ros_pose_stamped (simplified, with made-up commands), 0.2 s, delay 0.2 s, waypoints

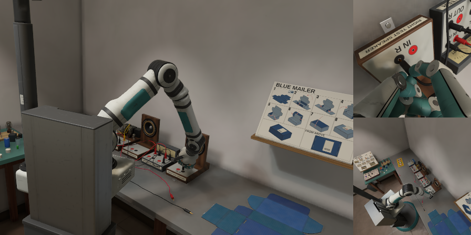R 591 -198 90, 50 33 -80, 87 -12 49, 21, tips 0 24 109, 8 -5 143, -16 -18 81, -6 5 143, -16 -5 147. Base. Camera -720 -542 787, 91 29 -30, 33 -94 9
pose: {position: {x: 0.5913, y: -0.1984, z: 0.0900}, orientation: {x: 0.680, y: 0.662, z: 0.310, w: 0.057}}
gripper: {position: 0.0215}
thumb: {thumb_x: 0.0000, thumb_y: 0.0237, thumb_z: 0.1095}
index: {index_x: 0.0077, index_y: -0.0046, index_z: 0.1433}
middle: {middle_x: -0.0156, middle_y: -0.0185, middle_z: 0.0814}
ring: {ring_x: -0.0062, ring_y: 0.0055, ring_z: 0.1433}
little: {little_x: -0.0158, little_y: -0.0054, little_z: 0.1469}
base: {forward: 0.0000, left: 0.0000, turn_left: 0.000}

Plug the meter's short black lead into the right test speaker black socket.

pose: {position: {x: 0.5921, y: -0.1981, z: 0.0881}, orientation: {x: 0.680, y: 0.662, z: 0.309, w: 0.056}}
gripper: {position: 0.0199}
thumb: {thumb_x: 0.0000, thumb_y: 0.0283, thumb_z: 0.0999}
index: {index_x: -0.0025, index_y: 0.0022, index_z: 0.1361}
middle: {middle_x: -0.0123, middle_y: -0.0168, middle_z: 0.0938}
ring: {ring_x: 0.0026, ring_y: -0.0027, ring_z: 0.1361}
little: {little_x: -0.0154, little_y: -0.0050, little_z: 0.1466}
base: {forward: 0.0000, left: -0.0003, turn_left: 0.000}
